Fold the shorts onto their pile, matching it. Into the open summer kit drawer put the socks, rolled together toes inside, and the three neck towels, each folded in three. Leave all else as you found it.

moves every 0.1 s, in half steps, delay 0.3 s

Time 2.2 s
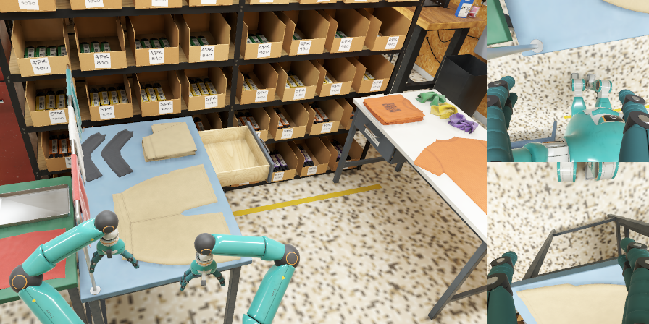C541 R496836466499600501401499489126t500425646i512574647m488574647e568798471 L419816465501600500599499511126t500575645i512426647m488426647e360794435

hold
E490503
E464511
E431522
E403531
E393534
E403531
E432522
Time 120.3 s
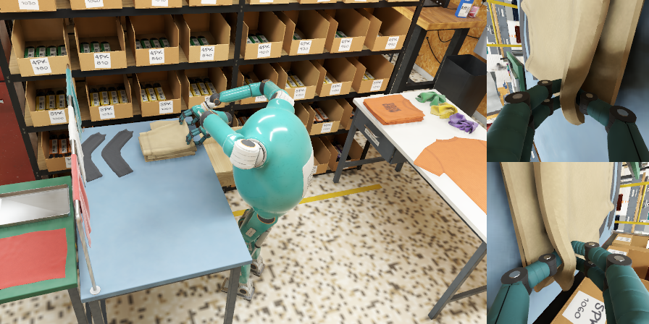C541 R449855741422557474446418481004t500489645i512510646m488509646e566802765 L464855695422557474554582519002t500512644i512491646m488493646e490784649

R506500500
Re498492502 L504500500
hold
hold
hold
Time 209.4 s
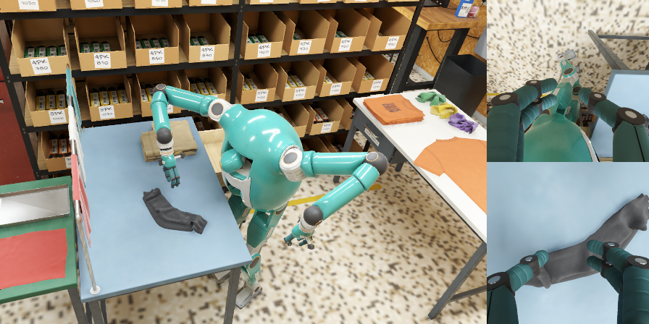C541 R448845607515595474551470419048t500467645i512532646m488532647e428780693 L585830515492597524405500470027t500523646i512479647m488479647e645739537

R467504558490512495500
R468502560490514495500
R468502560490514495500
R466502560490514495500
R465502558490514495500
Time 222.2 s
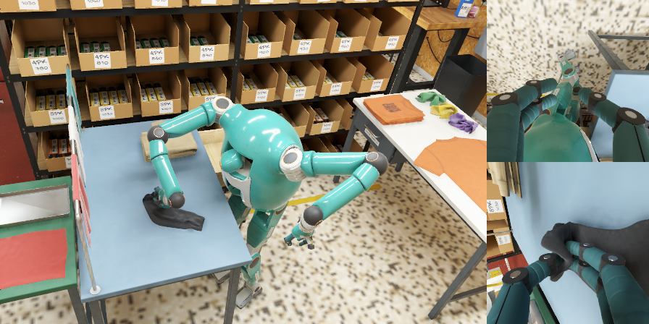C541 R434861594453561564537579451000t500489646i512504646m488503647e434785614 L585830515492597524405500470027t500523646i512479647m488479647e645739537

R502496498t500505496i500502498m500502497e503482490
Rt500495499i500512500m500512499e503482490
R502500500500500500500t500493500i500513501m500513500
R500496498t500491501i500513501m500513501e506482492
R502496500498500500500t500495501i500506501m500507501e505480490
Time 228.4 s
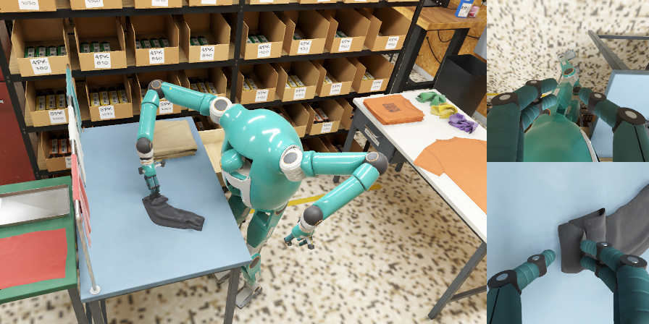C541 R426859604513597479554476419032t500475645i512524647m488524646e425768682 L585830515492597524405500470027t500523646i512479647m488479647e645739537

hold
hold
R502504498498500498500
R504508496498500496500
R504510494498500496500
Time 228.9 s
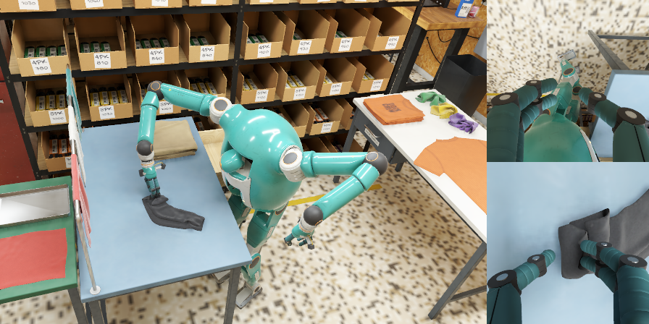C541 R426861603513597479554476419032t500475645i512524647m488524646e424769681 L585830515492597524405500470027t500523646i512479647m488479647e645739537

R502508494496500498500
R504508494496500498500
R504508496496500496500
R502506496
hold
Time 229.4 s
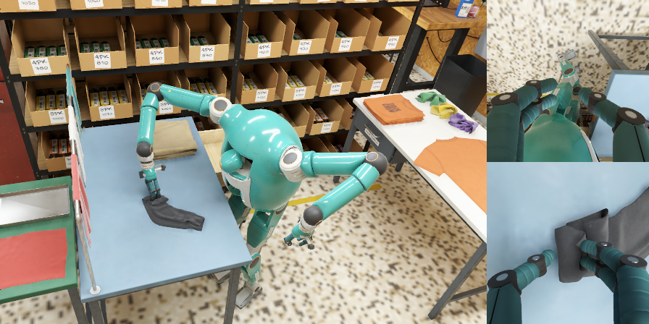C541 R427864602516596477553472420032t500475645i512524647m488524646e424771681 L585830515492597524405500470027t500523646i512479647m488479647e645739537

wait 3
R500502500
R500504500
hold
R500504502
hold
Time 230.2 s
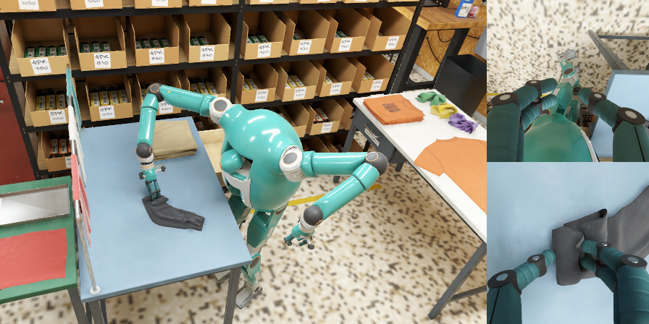C541 R427865601517596476553470420031t500476645i512524647m488524646e424772680 L585830515492597524405500470027t500523646i512479647m488479647e645739537

R500504500
Rt500498501
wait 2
R502504500498500498500t500504501i500495500m500495500
R502504498494500496500
R502504498490498493500t500504500i500495500
R502502498490498493500t500505500i500495500m500495500
R502502498490500493500t500505500i500495500m500495500
R502504498488500493500i500495500m500495500
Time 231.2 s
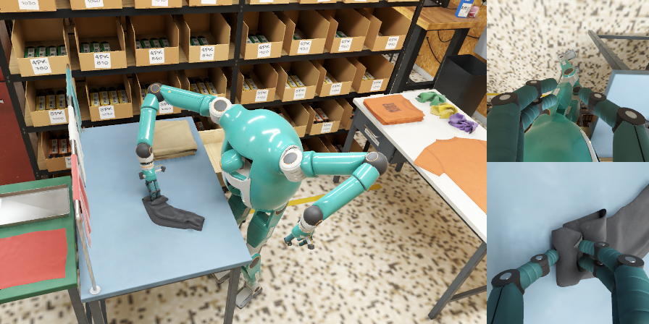C541 R427865601519594472552466422022t500481645i512520647m488520647e424772682 L585830515492597524405500470027t500523646i512479647m488479647e645739537

R502502498488500493500t500504500i500495500m500495500
R502502498490500493500t500504500i500495500m500495500
R502502496490500493500t500504500i500495500m500495500
R502504498490502493500t500504500i500494500m500495500
R502504498490502493500t500504501i500494500m500495500
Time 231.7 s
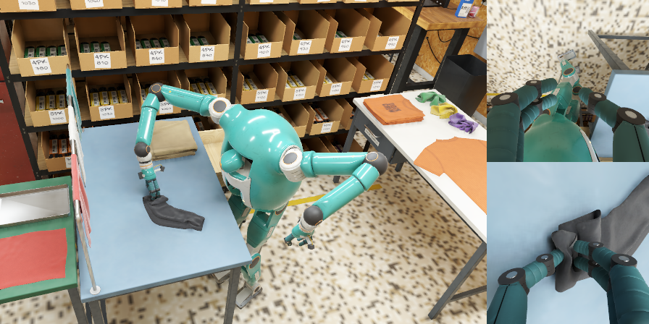C541 R428865600525589463550455426010t500487645i512514647m488514647e425774685 L585830515492597524405500470027t500523646i512479647m488479647e645739537

R502504498490500493500t500504500i500494499m500494499
R502506498490500493500t500505500i500493499m500494499
R502504498490500493500t500501499i500492498m500493499
R502504498492500494500i500497498
Rt500507497i500492497m500493497
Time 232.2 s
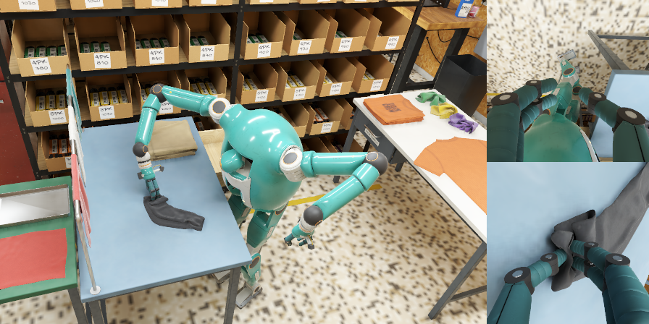C541 R428865600531584454546445430002t500491646i512510648m488510647e426777688 L585830515492597524405500470027t500523646i512479647m488479647e645739537

Rt500518492i500485493m500487493
Rt500526486i500478489m500480489
Rt500527484i500477488m500479488
hold
Rm500479489
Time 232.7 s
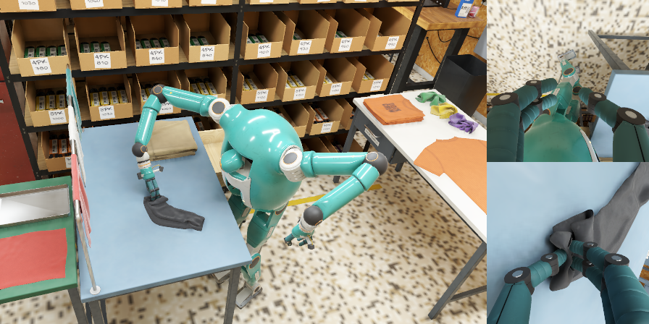C541 R429866599532581451545441433000t500492645i512509647m488508647e427778689 L585830515492597524405500470027t500523646i512479647m488479647e645739537

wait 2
R502496498508498506500
R504492496517498511500
R504490494519498513500
R504490496519500513500
R502488496519500513500
R502488496519498513500
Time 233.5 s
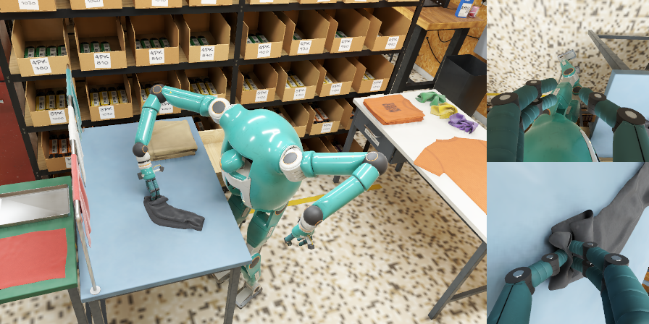C541 R429865599529586458548449429000t500492645i512508647m488508647e425775686 L585830515492597524405500470027t500523646i512479647m488479647e645739537

R504490496521498513500
R504490496521500513500
R504490496521500515500
R506492494523498517500
R506494492523498517500
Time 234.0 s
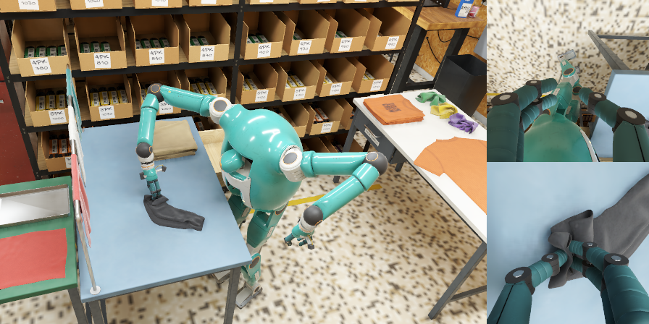C541 R430862598518595474554469422000t500492645i512508647m488508647e423772679 L585830515492597524405500470027t500523646i512479647m488479647e645739537

R506494492523498517500e493490444
R506494492523498517500e495488442
R506492492523500517500
R506494492523500515500
R504494492523500515500
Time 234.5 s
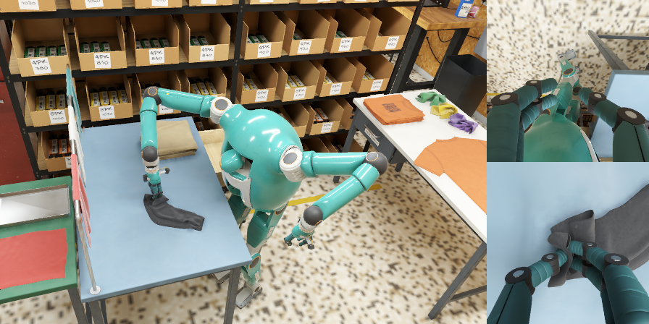C541 R431860597504600495558493418000t500492645i512508647m488507647e421769665 L585830515492597524405500470027t500523646i512479647m488479647e645739537

R506496492523498517500
R508498492523498517500
R508500492523500517500
R505500490523500517500
R505500490523498517500
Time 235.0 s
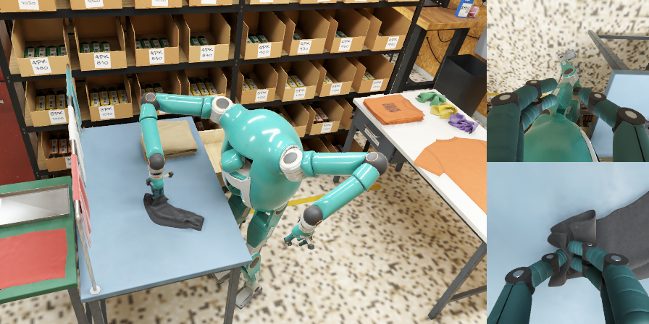C541 R432859595489598516557519420000t500492645i512507647m488507647e421769649 L585830515492597524405500470027t500523646i512479647m488479647e645739537

R508500492523498517500
R508500492523498517500
R505502490523500517500
R506504492521500517500
R506504494521498515500
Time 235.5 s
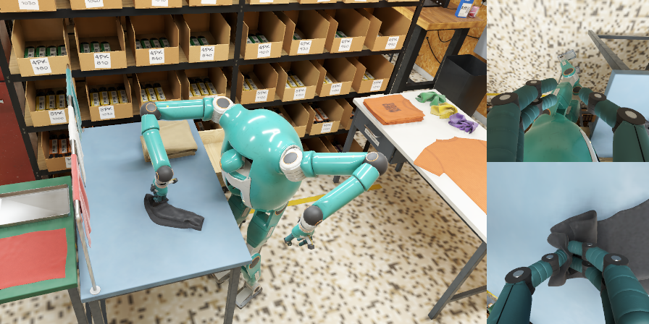C541 R433858593474590536553544427000t500492645i512507647m488507646e425771632 L585830515492597524405500470027t500523646i512479647m488479647e645739537

R506504494519498515500e523510449
R506506494519500513500
R504506494519500513500
R504504492519498515500
R506506494519498515500e535510452
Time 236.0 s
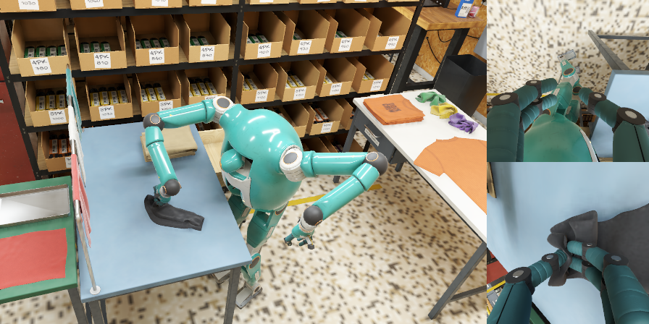C541 R435859591462577552545564438000t500492645i512507646m488507646e431775617 L585830515492597524405500470027t500523646i512479647m488479647e645739537

R506506494517498513500e537502452
R502502496510500507500
hold
R500500500500500500500
R500500500
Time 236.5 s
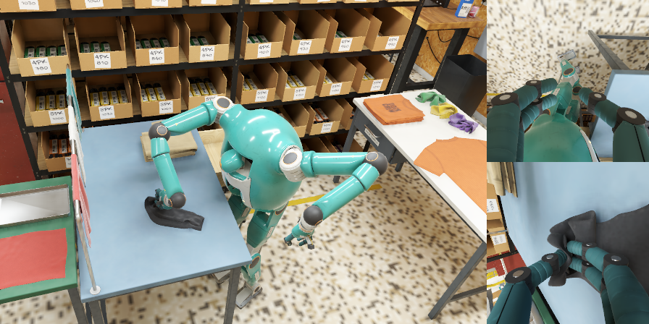C541 R436860590453562563537578450000t500492645i512507646m488507646e439778606 L585830515492597524405500470027t500523646i512479647m488479647e645739537

hold
R502496496500498500500e506488492
R506494494500496500500e511482487
R508492492500496500500e511482485
R508492492500496500500e511484487
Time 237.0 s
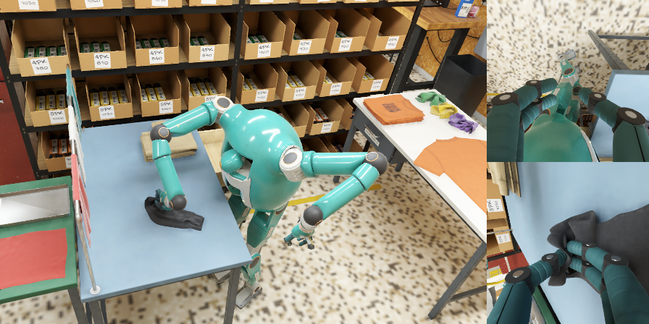C541 R436860590453562563537579451000t500492645i512507646m488507646e440777606 L585830515492597524405500470027t500523646i512479647m488479647e645739537

R510498491500496500500e511492487
R509498489500496502500
R509502489502496502500
R509500489
R509500489500498500500
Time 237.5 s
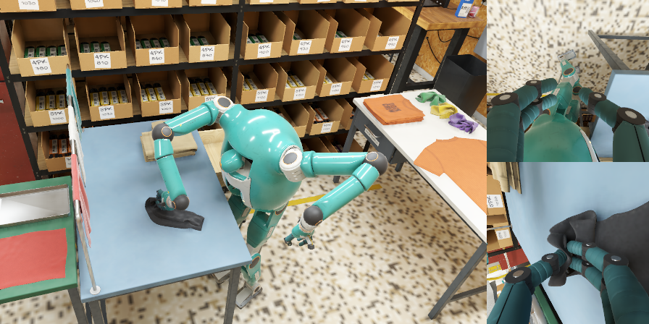C541 R437858588451562561539579452000t500492645i512507646m488507646e442773603 L585830515492597524405500470027t500523646i512479647m488479647e645739537

R510502491500496502500
R510504491502496502500
R508506492502496502500
R508508492502494502500
R508506492
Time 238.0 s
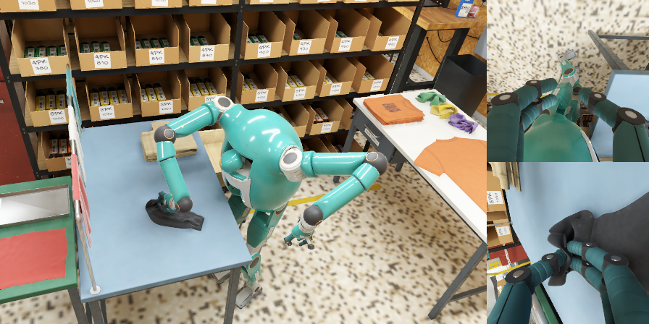C541 R440859585447560560539580454000t500492645i512507646m488507646e445775600 L585830515492597524405500470027t500523646i512479647m488479647e645739537

hold
hold
R500502500500498500500
hold
hold
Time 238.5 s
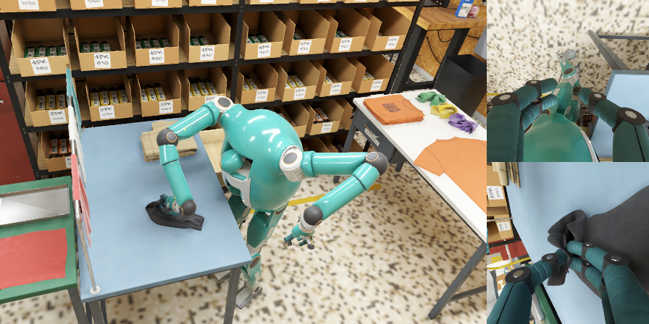C541 R442860583445559559540581456000t500492645i512507646m488507646e447776598 L585830515492597524405500470027t500523646i512479647m488479647e645739537

hold
R500498500t500526485
R500498498t500518489i500486493m500487493
R502498498500502500500t500503497i500499498m500500498
R502498498t500492500i500508500m500508500
Rt500491500i500509500m500510500
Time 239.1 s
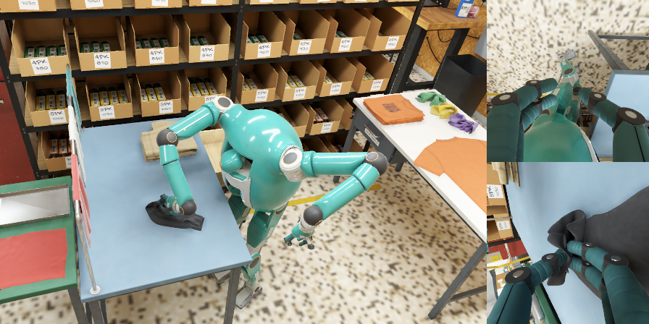C541 R442860583445559559540581457000t500492645i512507646m488507646e447776598 L585830515492597524405500470027t500523646i512479647m488479647e645739537

R500496500t500490501i500509501m500510501
R502496498502500500500t500495501i500505501m500505501
Rt500499500i500502500m500501500
Rm500499500
Ri500499500
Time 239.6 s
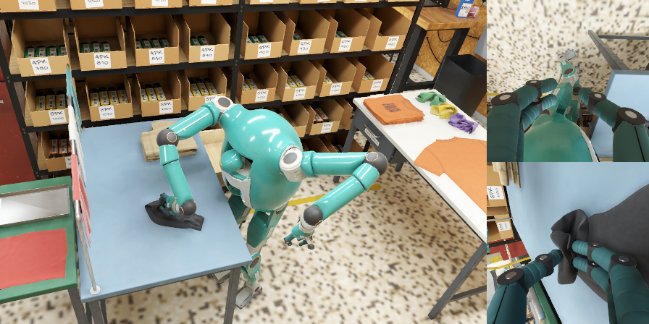C541 R442859582445559559540581456014t500484645i512515646m488515646e447776598 L585830515492597524405500470027t500523646i512479647m488479647e645739537

hold
hold
hold
hold
R508500494496500498500
R515500485494500494500
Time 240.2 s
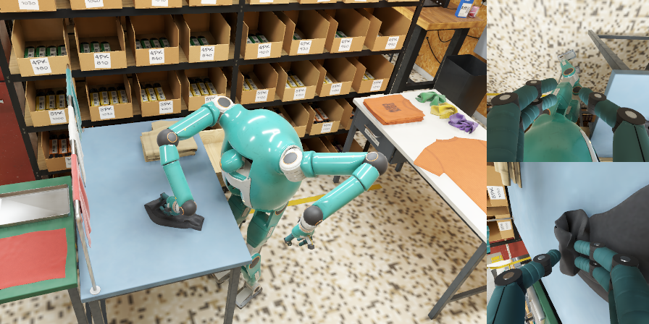C541 R442859582445559560540581457017t500482645i512516647m488516646e448776597 L585830515492597524405500470027t500523646i512479647m488479647e645739537

R517502481492500492500
R517502481492500492500
R515500485492500492500
R513498485491500490500
R513498487489500491500
R511496487489500491500
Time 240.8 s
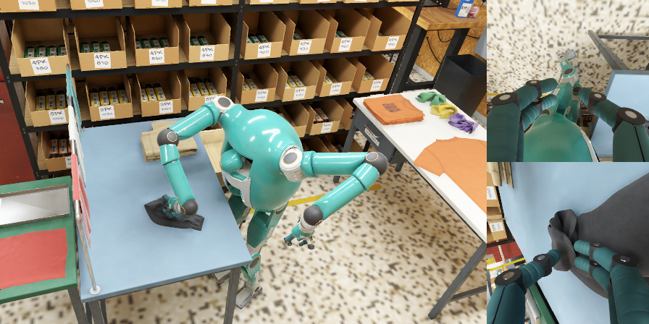C541 R446860578449565556544576452017t500482645i512516647m488516646e448776597 L585830515492597524405500470027t500523646i512479647m488479647e645739537

R508488492489500491500
R504478496489500489500
R502472498487502489500
R502470498487500489500
R502472498489500489500e481466523
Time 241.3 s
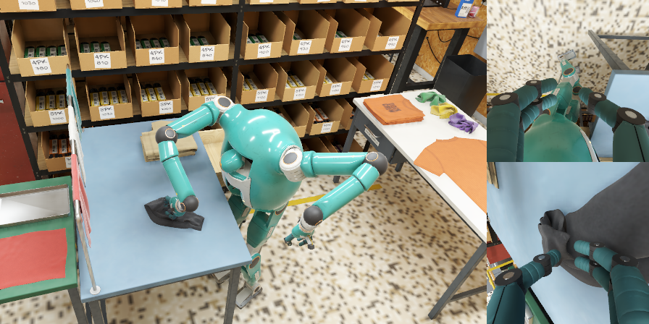C541 R449858575454573550550568446017t500482645i512516647m488516646e446773599 L585830515492597524405500470027t500523646i512479647m488479647e645739537

R502472498489500489500
R502472498487500489500
R500474500487500489500
R491482511485502487500
R481490521483502483500
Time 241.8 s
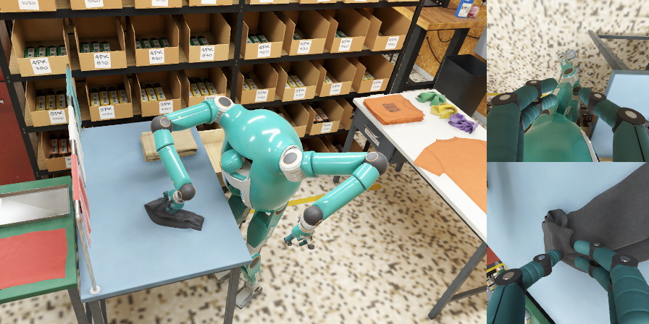C541 R450850574463584540557555438017t500482645i512516647m488516646e439763608 L585830515492597524405500470027t500523646i512479647m488479647e645739537

R474496530481500481500
R474498530481500481500
R476498528481500481500
R476498528481500481500
R474498528481500481500
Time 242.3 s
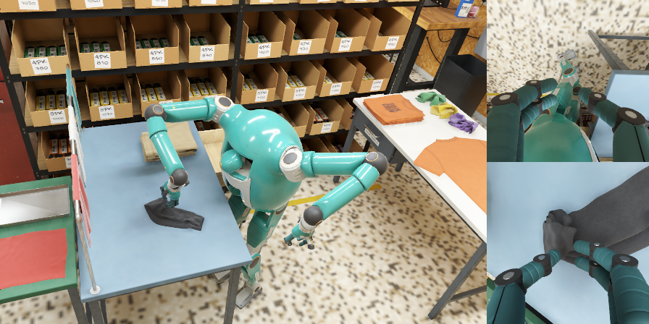C541 R447847577474593528562538432017t500482645i512516647m488516646e431760621 L585830515492597524405500470027t500523646i512479647m488479647e645739538

R474498528481500481500
R474498530481500481500
R474496528479500481500
R476498528479500481500
R476498528481500483500e501498576
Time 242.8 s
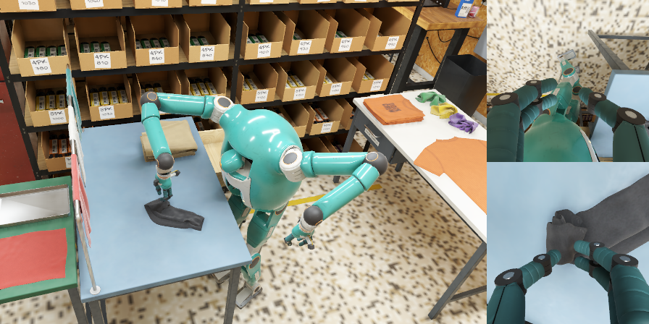C541 R440846585491599510567514427017t500482645i512516647m488516646e423760644 L585830515492597524405500470027t500523646i512479647m488479647e645739538

R476500528481500481500
R476500528481500481500
R474498528481500481500
R474498528481500481500
R474498528481502481500
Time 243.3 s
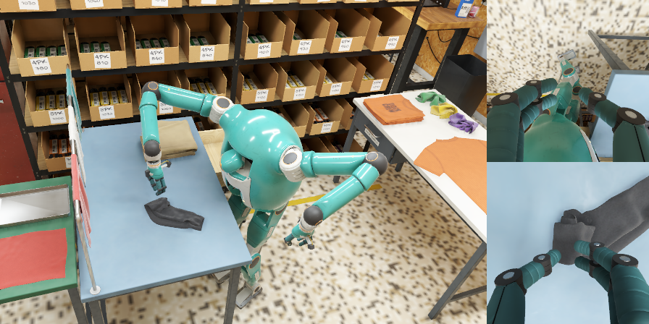C541 R433846592510599490567486427017t500482645i512516647m488516646e423761670 L585830515492597524405500470027t500523646i512479647m488479647e645739538

R475498526481502483500
R485500515487500491500
hold
R500500500
hold
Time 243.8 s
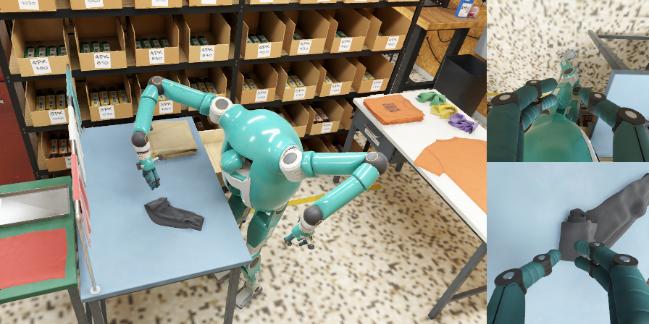C541 R427845599524593474563464431016t500482645i512516647m488516646e425763682 L585830515492597524405500470027t500523646i512479647m488479647e645739538

R500502500t500496500i500505500m500505500
R506510496502506500500t500488500i500512500m500512500
R510518491502510500500t500489500
R511520487502512502500
R513520487502512502500
